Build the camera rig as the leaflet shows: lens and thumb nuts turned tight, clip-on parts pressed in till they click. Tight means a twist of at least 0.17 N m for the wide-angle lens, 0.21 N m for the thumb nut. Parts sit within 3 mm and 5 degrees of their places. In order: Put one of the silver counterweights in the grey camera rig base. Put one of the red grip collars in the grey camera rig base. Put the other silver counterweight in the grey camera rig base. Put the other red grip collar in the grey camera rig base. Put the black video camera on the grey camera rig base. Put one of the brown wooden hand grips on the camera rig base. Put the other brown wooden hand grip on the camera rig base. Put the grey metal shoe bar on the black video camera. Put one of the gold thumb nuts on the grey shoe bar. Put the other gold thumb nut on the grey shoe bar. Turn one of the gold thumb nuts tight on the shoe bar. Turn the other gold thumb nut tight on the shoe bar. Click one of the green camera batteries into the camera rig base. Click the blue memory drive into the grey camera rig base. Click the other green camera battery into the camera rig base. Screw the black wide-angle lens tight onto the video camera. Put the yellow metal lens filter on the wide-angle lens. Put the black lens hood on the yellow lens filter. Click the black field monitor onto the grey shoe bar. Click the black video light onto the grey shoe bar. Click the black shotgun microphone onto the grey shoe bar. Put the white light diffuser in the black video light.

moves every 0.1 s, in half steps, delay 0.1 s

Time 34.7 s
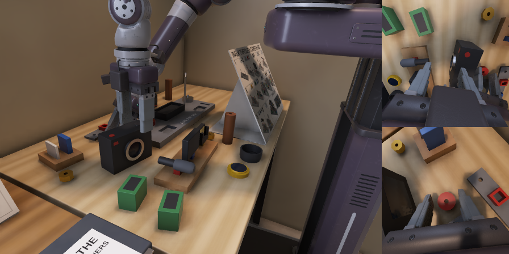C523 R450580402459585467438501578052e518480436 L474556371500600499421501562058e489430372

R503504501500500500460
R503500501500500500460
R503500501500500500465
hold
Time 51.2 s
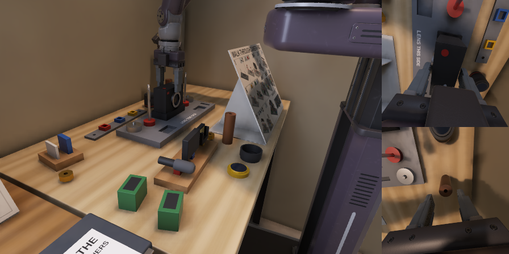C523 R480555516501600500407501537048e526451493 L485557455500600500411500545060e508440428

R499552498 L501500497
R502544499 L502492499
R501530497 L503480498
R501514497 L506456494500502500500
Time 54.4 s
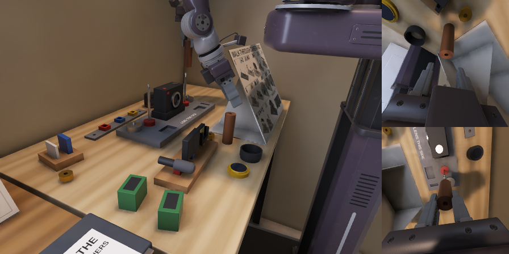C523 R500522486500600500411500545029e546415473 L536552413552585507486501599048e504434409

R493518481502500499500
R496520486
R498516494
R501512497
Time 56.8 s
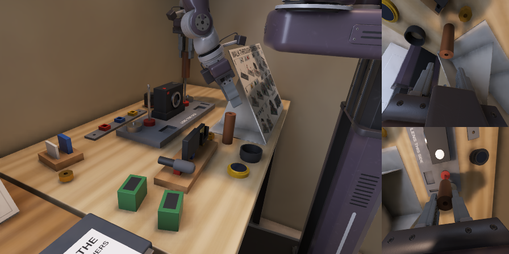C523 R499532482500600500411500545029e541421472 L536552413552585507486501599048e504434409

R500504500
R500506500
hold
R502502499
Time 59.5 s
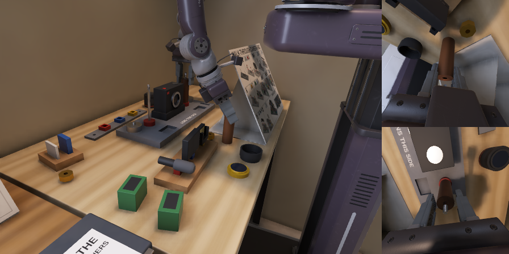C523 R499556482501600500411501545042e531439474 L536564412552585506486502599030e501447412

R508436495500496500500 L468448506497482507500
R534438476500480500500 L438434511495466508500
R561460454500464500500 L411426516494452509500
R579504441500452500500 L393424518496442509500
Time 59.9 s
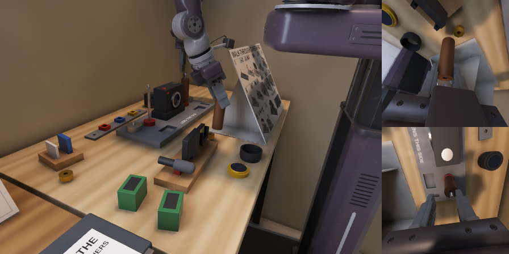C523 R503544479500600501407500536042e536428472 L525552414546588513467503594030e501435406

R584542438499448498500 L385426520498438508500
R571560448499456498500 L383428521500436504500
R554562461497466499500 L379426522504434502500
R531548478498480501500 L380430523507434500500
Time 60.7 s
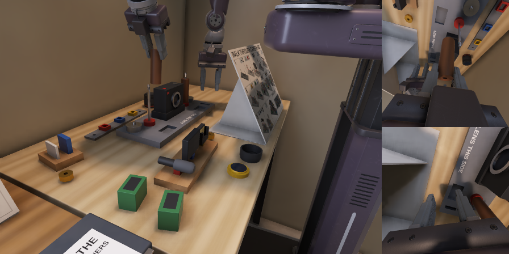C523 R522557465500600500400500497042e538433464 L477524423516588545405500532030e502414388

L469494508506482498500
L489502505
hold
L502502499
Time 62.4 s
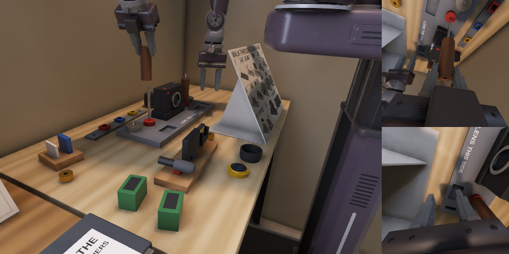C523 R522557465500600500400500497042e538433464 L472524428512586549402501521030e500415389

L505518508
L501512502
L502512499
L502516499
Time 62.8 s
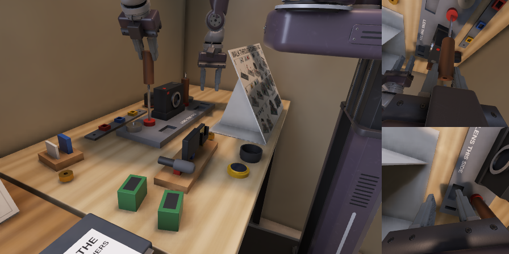C523 R522557465500600500400500497042e538433464 L473527430512586549402502521030e499418391

L503518501
L503520501
L503518501
L502516499
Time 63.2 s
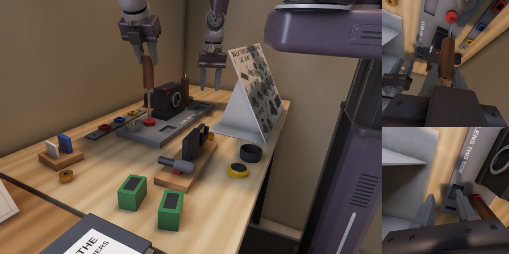C523 R522557465500600500400500497042e538433464 L473531430512586549402502521030e497420391

L502510499
L502510499500498500500
hold
hold
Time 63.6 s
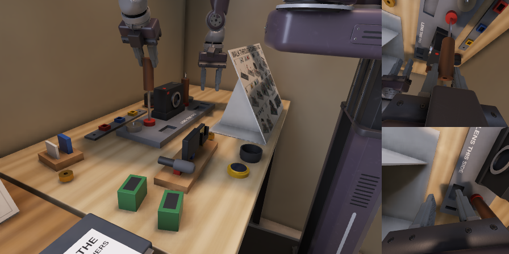C523 R522557465500600500400500497042e538433464 L473532430512586550402501520030e496422391

L504506502
L505504504
L503504501
L500504496
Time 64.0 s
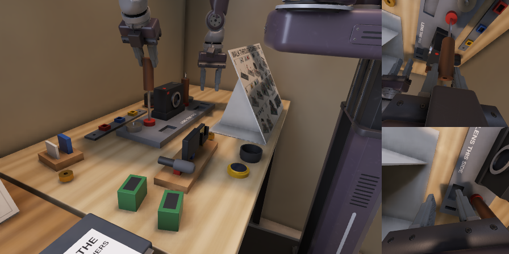C523 R522557465500600500400500497042e538433464 L473532430511586549402502520030e497421392

L498504497
L499502503
L504500502
L509500499
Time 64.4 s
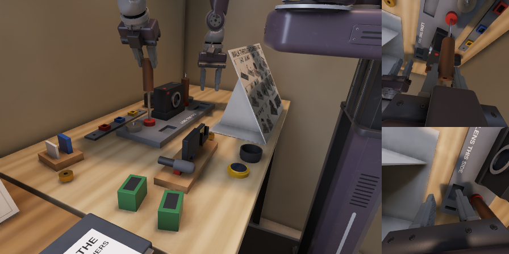C523 R522557465500600500400500497042e538433464 L472533430512586549402503520030e496422391

hold
L502502499
L500504500
L501506502
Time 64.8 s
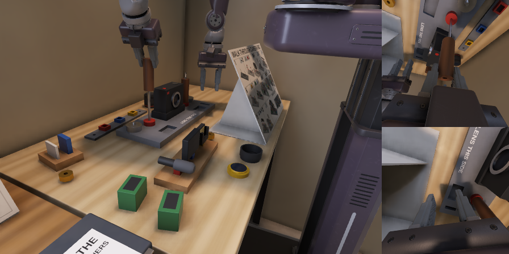C523 R522557465500600500400500497042e538433464 L473532430511586549402502520030e497421391

hold
hold
hold
L502522499
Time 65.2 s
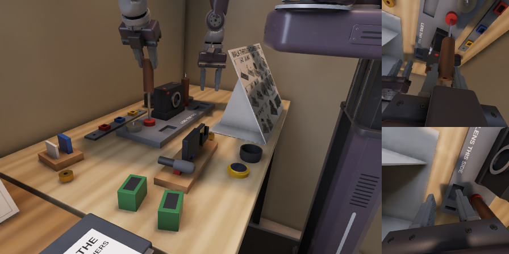C523 R522557465500600500400500497042e538433464 L473533430512586549402502520030e496422392

L502546499
L500568500
L500582500
L500580500
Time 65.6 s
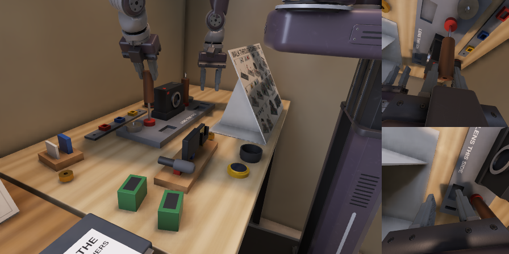C523 R522557465500600500400500497042e538433464 L473544430512586549402502520030e493429393

L500568500
L498546501
L498530501
L498516501
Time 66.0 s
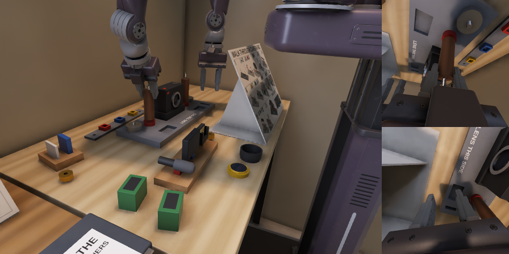C523 R522557465500600500400500497042e538433464 L473556430512586550402502520030e488441394

L498506501498500501512
hold
L501502502
hold
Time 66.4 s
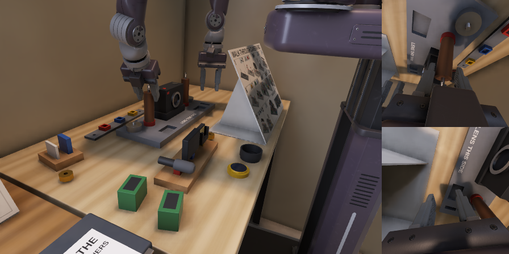C523 R521557465500600500400500497042e538433464 L472558430512586549402502520042e487443394

hold
hold
hold
L503494501
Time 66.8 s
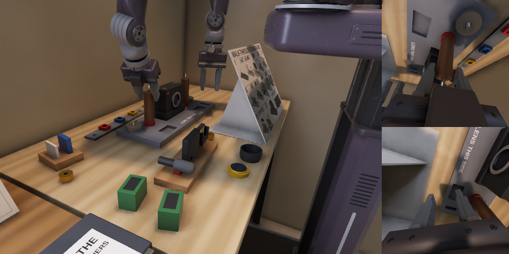C523 R522557465500600500400500497042e538433464 L473558430512586549402502520042e488443394

L503482501
L503458501
L503438501499504503512
L497428502500524514500
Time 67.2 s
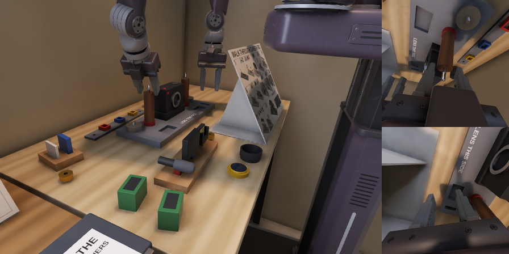C523 R521557465500600500400500497042e538433464 L472551430512586549402501520042e489438394

L490430506498548527500
L482452509496564535500
L479478508493572538500
L478496509493576538500
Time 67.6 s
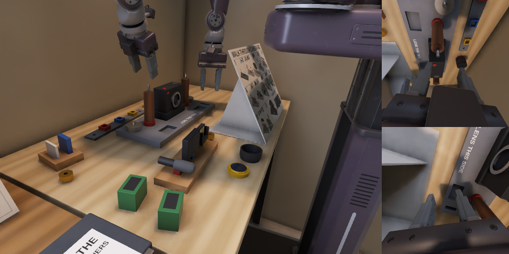C523 R522557465500600500400500497042e538433464 L469539432511589544418483554054e494427394

L480506510495576536500
L479512508494576535500
L479514508492576533500
L478518509493576530500
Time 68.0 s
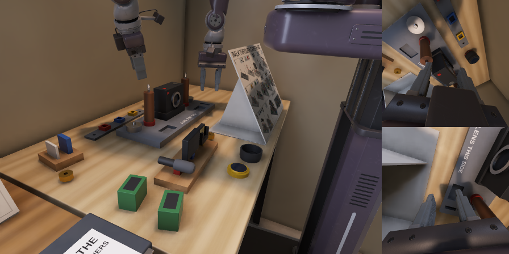C523 R522557465500600500400500497042e538433464 L464540434509594534467471590054e495428398

L478522509495578529500
L479526508494578528500
L479528508493578526500
L479528508491580523500
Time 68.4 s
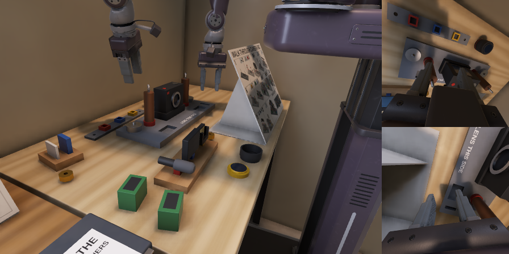C523 R522557465500600500400500497042e538433464 L459545436507597525529474592054e493434402

L479530508489580521500
L478534509491582520500
L478536509492580517500
L476538508491582515500
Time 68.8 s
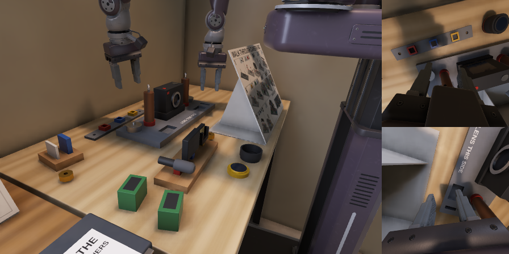C523 R522557465500600500400500497042e538433464 L453551438506599514580487559054e491442407

L476540508490582514500
L478546509490582511500
L479548508491580508500
L481550507491572508500
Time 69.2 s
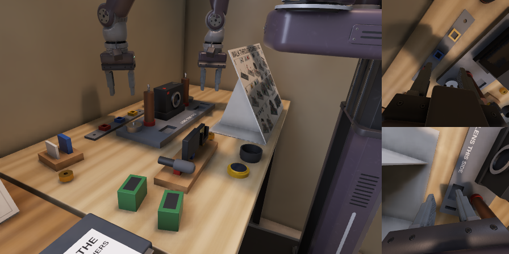C523 R522557465500600500400500497042e538433464 L448560440504600504600496502054e490454411

L483548506493560507500
L490538504495542503500
L497526502497524502500
L498512501
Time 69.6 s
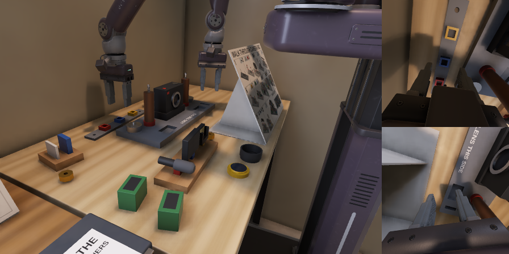C523 R522557465500600500400500497042e538433464 L445569441502600498593497463054e489467414

L502506499500502500500
hold
hold
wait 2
L500520496501498502500
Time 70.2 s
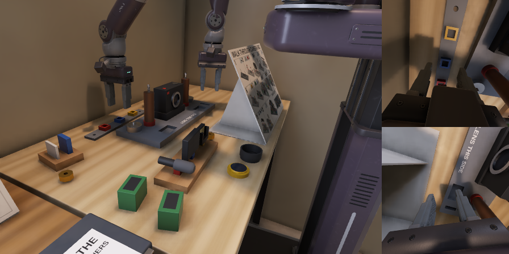C523 R522557465500600500400500497042e538433464 L444570441502600497592497461054e489469414

L500540493502498503500
L500554493
L500558493503500501500
L500550496
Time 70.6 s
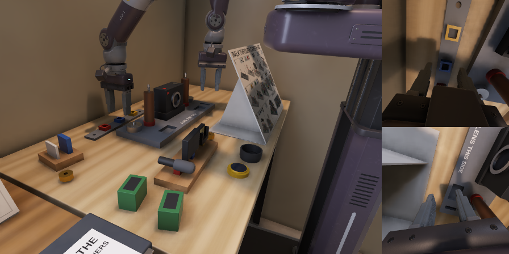C523 R522557465500600500400500497042e538433464 L444577440501600498592499462054e489475413

L500534500501500502500
L502518499
L502506499501500502460
L500500500501500502460
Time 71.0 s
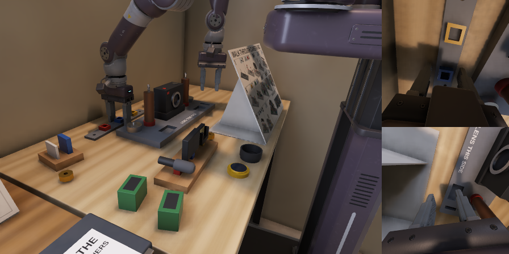C523 R522557465500600500400500497042e538433464 L444585440501600499592499462054e490484412

L500500500501500502461
hold
L503502501500500500500
hold
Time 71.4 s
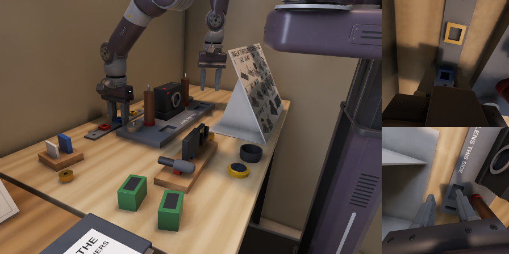C523 R522557465500600500400500497042e538433464 L444585440500600499592500462039e490484412

L502500499
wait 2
L500494500
L503484501
L508460502
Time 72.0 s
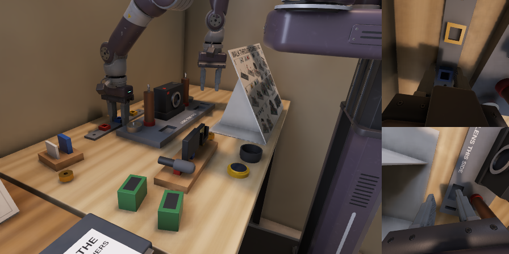C523 R522557465500600500400500497042e538433464 L444585440500600499592500462039e490483412

L515434505
L531408516500502500500
L552394526
L571392533499504498500
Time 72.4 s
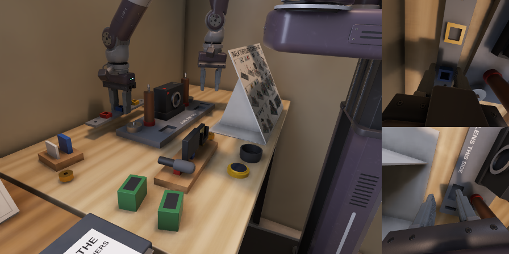C523 R521557465501600500400501497042e538433464 L447572442499600500592501461039e490466414

L583398538
L592406544499504498500
L593420546499506498500
L586442543
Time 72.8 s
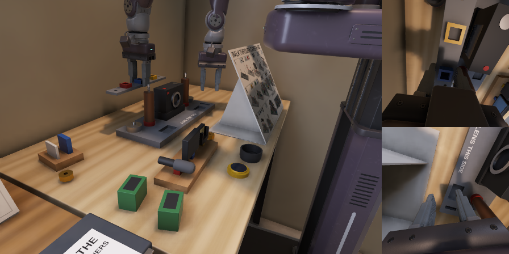C523 R522557465500600500400500497042e538433464 L463550450499600500591501459039e500441419

L575462536501504497500
L553484524
L532500513499502498500
L513504506
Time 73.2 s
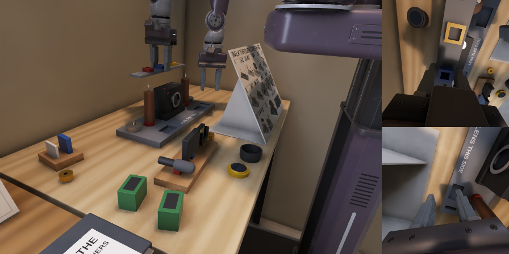C523 R522557465500600500400500497042e538433464 L478541457499600500590501456039e510432423

hold
hold
L503500498
L505500497
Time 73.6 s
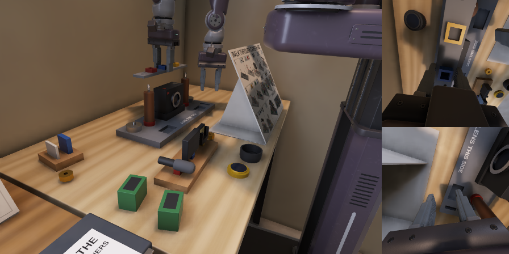C523 R522557465500600500400500497042e538433464 L480541458500600499590500456039e511432424

L516506492
L526512486
L526516486
L519518488
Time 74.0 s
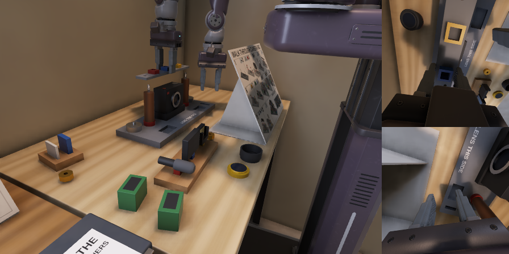C523 R522557465500600500400500497042e538433464 L483543457500600499590500456039e512431424

L509516492
L503514498
L502512499
L502512499
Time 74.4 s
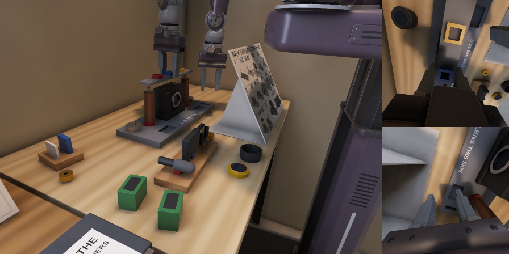C523 R522557465500600500400500497042e538433464 L485546455500600499590500456039e512433424

L502512499
hold
Le494488502
hold
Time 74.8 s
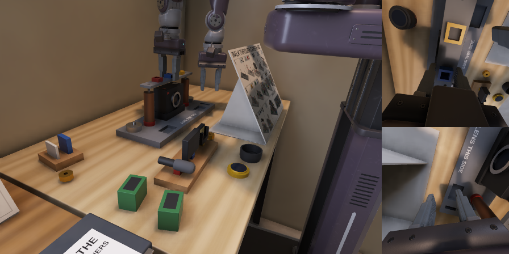C523 R522557465500600500400500497042e538433464 L485548455500600499590500456039e512434425

hold
L502510499
L502520499
L502524499
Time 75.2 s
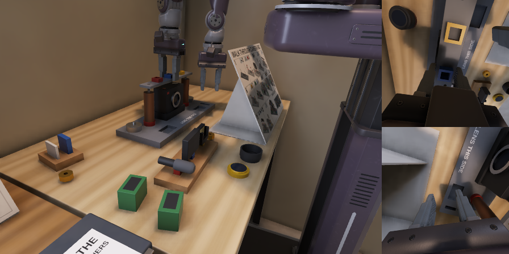C523 R522557465500600500400500497042e538433464 L485549455500600499590500456039e511434425

L502520499
hold
hold
hold
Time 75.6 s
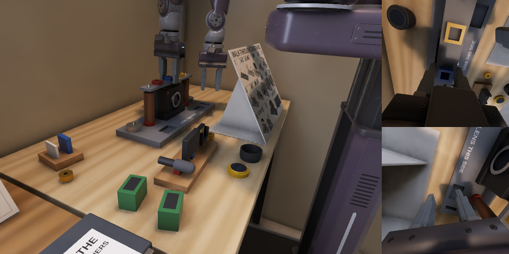C523 R522557465500600500400500497042e538433464 L485550455499600499590500456039e511436426

L503512501
L504506502
L502504499
L500504496
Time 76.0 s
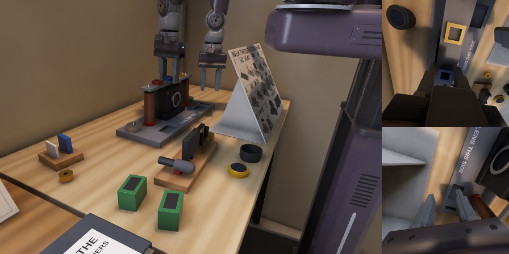C523 R522557465500600500400500497042e538433464 L485550455500600499590500456039e511436426

L498504497
L498504501
L502502499
L505502497
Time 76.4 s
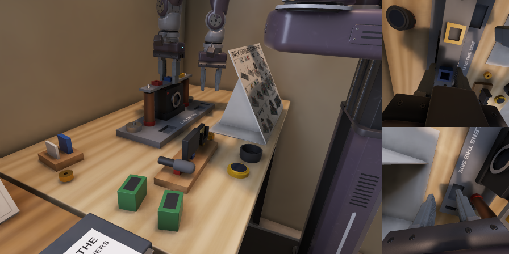C523 R522557465500600500400500497042e538433464 L485550455501600500589499455039e510436425

L503502498
L502502499
L500508500500500500500
L500512500
